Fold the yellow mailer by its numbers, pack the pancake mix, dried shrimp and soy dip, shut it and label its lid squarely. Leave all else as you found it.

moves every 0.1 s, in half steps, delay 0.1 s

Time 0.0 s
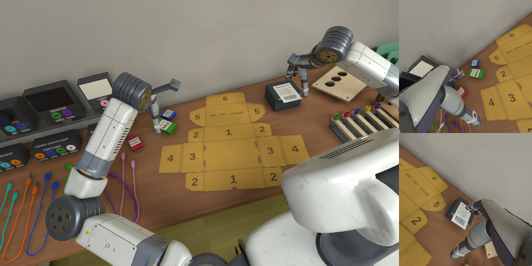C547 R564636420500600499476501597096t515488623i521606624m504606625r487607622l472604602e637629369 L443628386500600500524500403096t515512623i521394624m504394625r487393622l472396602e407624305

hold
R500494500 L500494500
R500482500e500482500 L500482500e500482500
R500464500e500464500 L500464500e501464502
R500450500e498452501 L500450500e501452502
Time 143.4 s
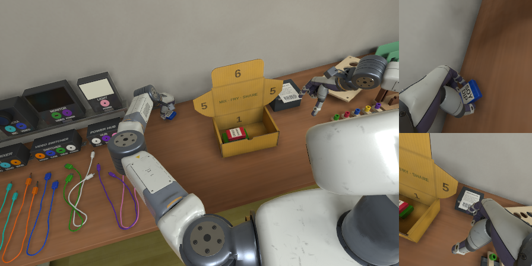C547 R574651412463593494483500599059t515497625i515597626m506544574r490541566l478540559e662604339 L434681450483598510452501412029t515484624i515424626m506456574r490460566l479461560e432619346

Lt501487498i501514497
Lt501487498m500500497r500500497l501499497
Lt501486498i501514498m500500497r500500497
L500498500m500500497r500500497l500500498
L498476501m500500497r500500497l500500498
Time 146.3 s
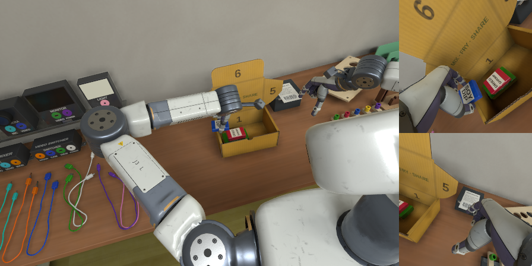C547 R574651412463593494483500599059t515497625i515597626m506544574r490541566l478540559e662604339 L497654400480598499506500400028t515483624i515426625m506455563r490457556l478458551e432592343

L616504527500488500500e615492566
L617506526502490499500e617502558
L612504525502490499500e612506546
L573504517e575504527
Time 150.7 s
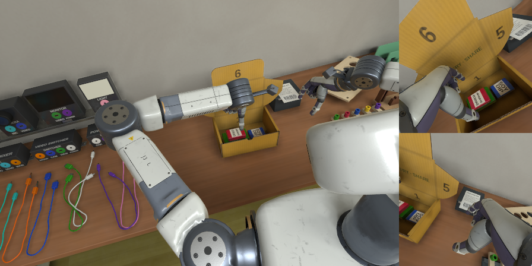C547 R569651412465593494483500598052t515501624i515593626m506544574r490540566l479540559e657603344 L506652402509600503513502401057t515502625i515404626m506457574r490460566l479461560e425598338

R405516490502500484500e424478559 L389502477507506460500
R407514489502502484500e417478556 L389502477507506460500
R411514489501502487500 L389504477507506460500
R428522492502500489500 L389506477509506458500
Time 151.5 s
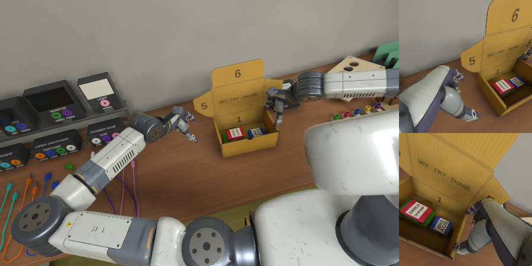C547 R542658409480598496484501599052t515501624i515593626m506544574r490540566l479540559e635600359 L468652394555583510508507401057t515502625i515404626m506457574r490460566l479461560e402612293

L503500501
hold
hold
hold
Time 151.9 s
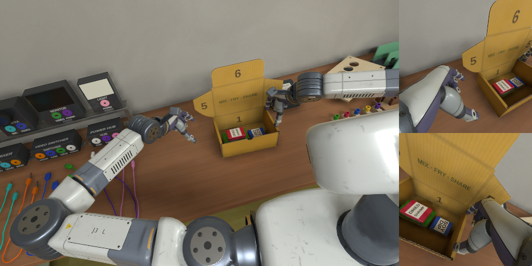C547 R542658409480598496484501599052t515501624i515593626m506544574r490540566l479540559e635600359 L469652394555583510507507400057t515502625i515404626m506457574r490460566l479461560e402612293

R502498499
hold
hold
hold
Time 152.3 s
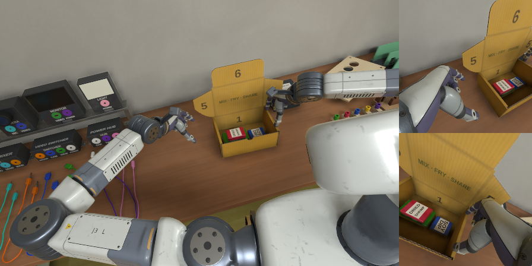C547 R542658409480598496484501599052t515501624i515593626m506544574r490540566l479540559e635600359 L469652394555583510507507400057t515502625i515404626m506457574r490460566l479461560e402612293

hold
R503502501 L499500506
R503508501 L494502528501504494500
R503516501 L489504553504508488500
R501524502 L487506568505512485500
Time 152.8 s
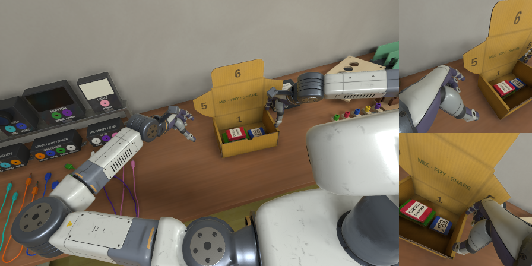C547 R543659409480598496484501599052t515501624i515593626m506544574r490540566l479540559e635600359 L468652397557581509506507400057t515502625i515404626m506457574r490460566l479461560e403611294

R498528501 L493506569505510485500
R500528500 L523504547502506492500e517496551
L552504521e510488534
Rt500502501 L556500480500500500500
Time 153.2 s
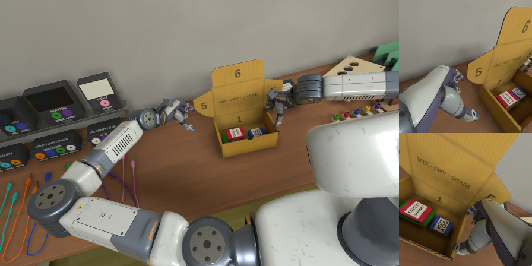C547 R543660409479598496484500599053t515500624i515592626m506544574r490540566l479540559e635601359 L472653408564576507500509400057t515502625i515404626m506457574r490460566l479461560e406611306

L544500450502498499500
Ri500502499 L543502438502492499500
L557504444504486499500
Rt500503500 L575504461506484501500i501503500
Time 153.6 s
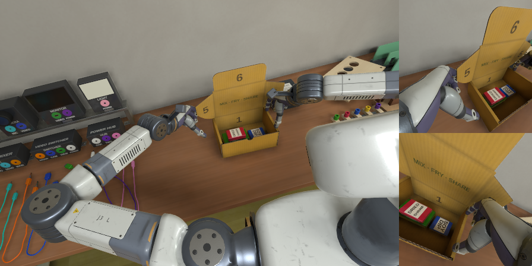C547 R542660409480598496484501599053t515500624i515592625m506544574r490540566l479540559e635601359 L479653398564576511504510401058t515502625i514401625m506457574r490460566l479461560e404610302

L585502480508482502500
Ri499502500 L587504505508482502500i502503501
L584504526507480500500i503503501
L571504542507482500500
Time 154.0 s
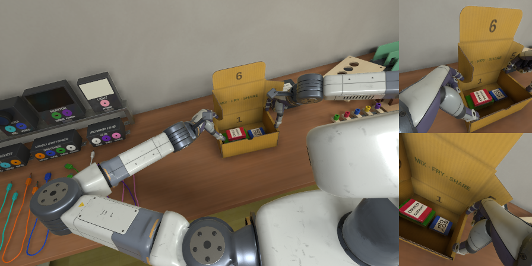C547 R542660409479598496484501599053t515500624i515593625m506544574r490540566l479540559e635601359 L495653395561576523517516403057t515502625i513403625m506457574r490460566l479461560e405612306

L554504550507484500500
Rt500503501 L537506552506486501500e534508566
L525506548506486501500e531504554
Rt500504501 L514506536i501498500
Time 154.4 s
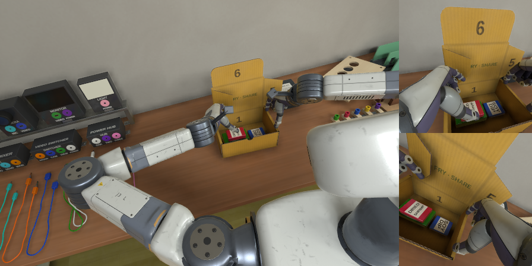C547 R542660409479598496483501599053t515500624i515593625m506544574r490540566l479540559e635601359 L505654406557575534529520407055t515502625i516407626m506457574r490460566l479461560e414614324

Ri499502500 L505504518i500497500
L484498482497506502500i500496500
L463490443491516504500i500496499
Ri499502500 L436490432488524503500i500497499
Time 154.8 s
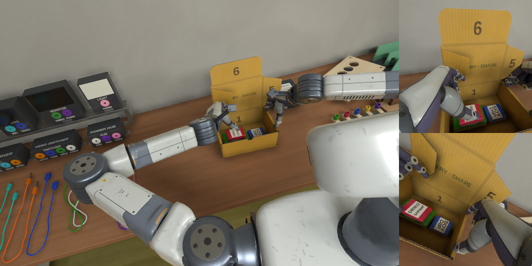C547 R542660409479598496483501599053t515500625i515592625m506544574r490540566l479540559e635601359 L504653404557576533527520406056t515502625i516405626m506457574r490460566l479461560e414614324

Rt500504500 L413492444488526503500i499497499
L410478475486524504500
L421454504486520507500i499500500
L448428522484514513500i500502500
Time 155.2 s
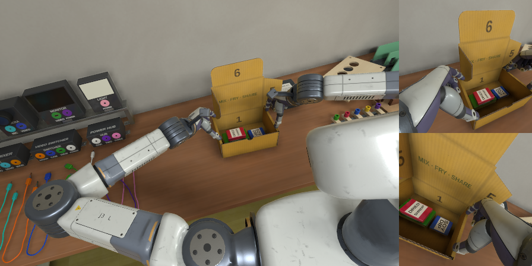C547 R542660409479598496483501599053t515501624i515593625m506544574r490540566l479540559e635602359 L488649394558579517512512401058t515502625i515402625m506457574r490460566l479461560e405610304

L468408531482510519500e510458527
L487396535484510523500e521446551
Rt501504501i500502500 L499392539488508525500e528442561
L509392539492508524500e537436564
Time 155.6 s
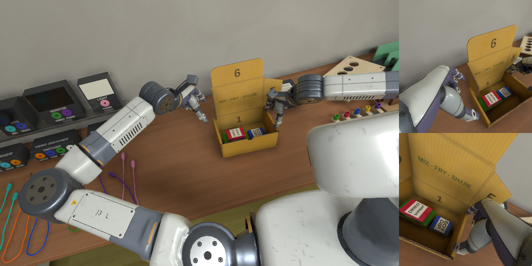C547 R542660409479598496483501599053t515501624i515593626m506544574r490540566l479540559e635601359 L482628400546589503503502400057t515502625i515405625m506457574r490460566l479461560e408600310

L516394542496508527500
L514424532499506520500
Ri499500500 L508464519
R500528500t500507501i500495501m500500498r500500498l500500499
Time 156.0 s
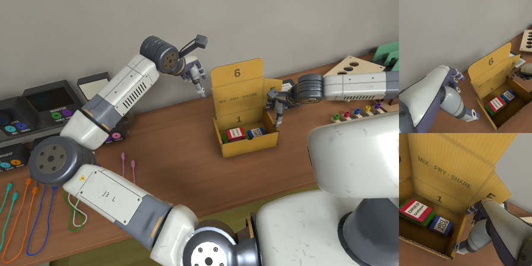C547 R543660409479598496483501599053t516501624i515593626m506544574r490540566l479540559e635602359 L484612405535594500498501400057t515502625i515404625m506457574r490460566l479461560e414591319

Rt500509501i500493501m500500497r500500497l500500497
Ri500493500m500500497
Rt500513500i500490500m500500497r500500497l501501498
Rt500514500i500489500m500500497r500500497l501501498
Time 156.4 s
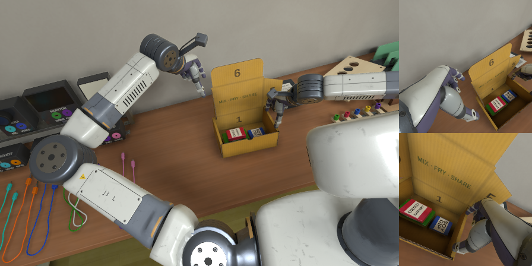C547 R543660409479598496483501599053t515500625i515592626m506544570r490540562l479540557e635602359 L484612405535594500499501400057t515502625i515404625m506457574r490460566l479461560e414590319

Rt500512501i500490501m500500497r500500497l501501498 L500506507
Rt500509501i500493501m500500497r500500497l500500498 L499508510
Rt500507501i500495501m500500497l500500498
Rt500505500i500497500m500501498r499501499
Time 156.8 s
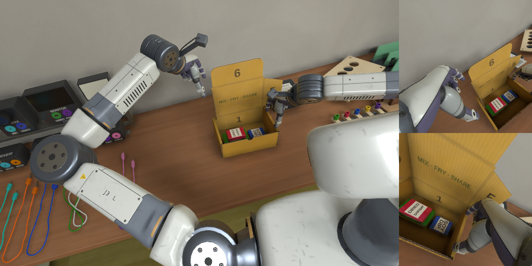C547 R543660409479598496484500599052t515500624i515591626m506544566r491540559l479541554e635602359 L484613406535594500499501400057t515502625i515404625m506457574r490460566l479461560e415590320

Rm500501500
Rm500500502r500501501l500500501
Rt500504501i500498500r500501502
Rt500503501i500499500m500499503r500500502l500499502 L504498517498500501500
Rr500500502l501499502 L513490542497502507500
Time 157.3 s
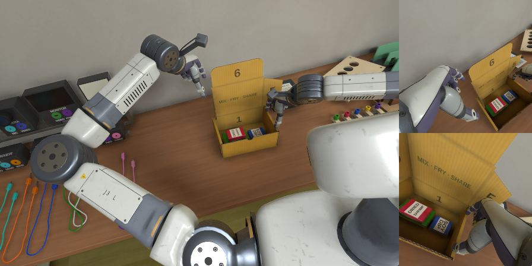C547 R543660409479598496484500599053t515500624i515591625m506544567r490541560l478541554e635602359 L484613406535594500499501400057t515502625i515404625m506457574r490460566l479461560e415590320

Ri500501500m500500503r500499502l501499502 L535488554497506507500
Rt500502500r500500502l500500502 L567494544499510503500
Rm500500502r500500502l500500502 L589504526499512498500e544480550
Rm500500502r500500502 L595506514499514496500e543482544
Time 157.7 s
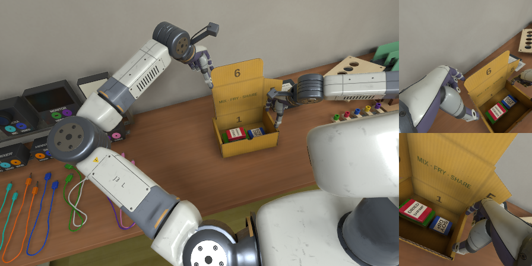C547 R543660409479598496484500599052t515500624i515591625m506544571r490541563l478540557e635602359 L493611413532595497494499400057t515502625i515404625m506457574r490460566l479461560e421587328

L586508496499512496500
L567510463
Rm500500501 L546512434501502497500
Rr500500501l500500501 L530516418499500496500
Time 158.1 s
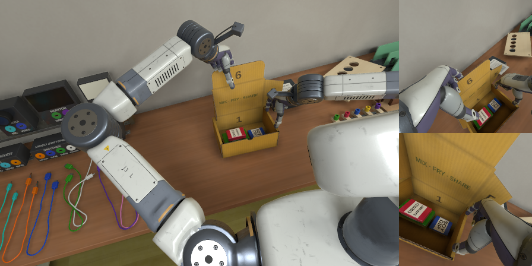C547 R543660409479598496484500599053t516500624i515591625m506544573r490541564l479540558e635602359 L509612407534594495487500401057t515502625i515404625m506457574r490460566l479461560e426584333

L522526414498500494500e468506466
L516536415497500492500e466512463
L513552425498502489500i500501501e465524465
L509568441498502489500e470532472
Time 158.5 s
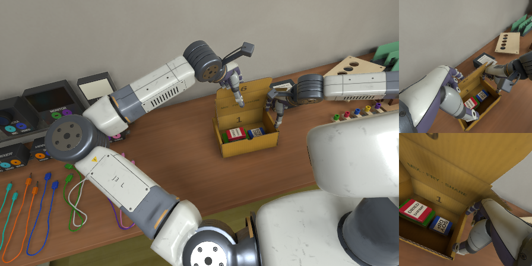C547 R543660409479598496484500599052t515501624i515592625m506544573r490541565l478540559e635602359 L513618390539592496488501401058t515502625i515401625m506457574r490460566l479461560e420587326

L506586462496502491500e476536482
L502600492493500490500i500505501
L497596521493500490500i500504501
L491584542
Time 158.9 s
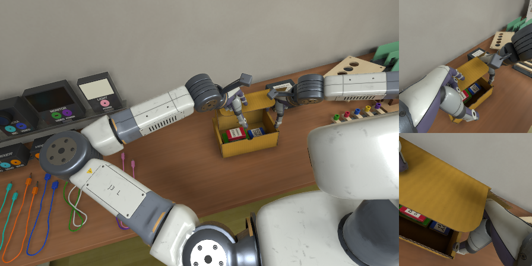C547 R543660409479598496484501599052t515501624i515592625m506544573r490541565l478540559e635602359 L514634385546589495487501401057t515502625i515404626m506457574r490460566l479461560e416595324

L480550532496496498500
L458500494497486499500
L437458465498476501500
L424442464498470501500i499498499
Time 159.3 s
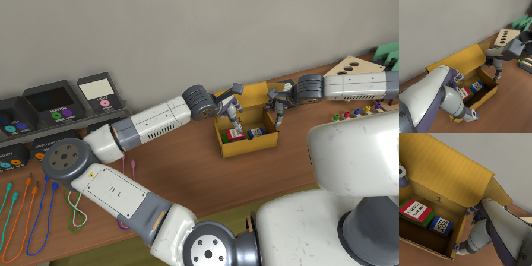C547 R543660409479598496484500599053t516500624i515591625m506544573r490541565l478540559e635601359 L509637386547588497493500400056t515502625i515407626m506457574r490460566l479461560e414598322

L421464482498472501500
L418506503498474501500i500498499e472520439
L427548524498480501500e482522457
L441574541500486500500
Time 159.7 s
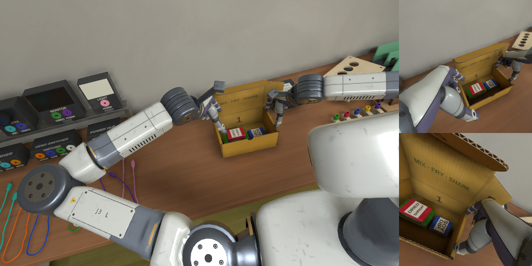C547 R543660409479598496484500599052t515500624i515591625m506544573r490541565l478540559e635601359 L493633383546588505512500401057t515502625i515405625m506457574r490460566l479461560e407600308

L463584557500490500500
L483588566
L503586563498496501500
L516580550498496501500
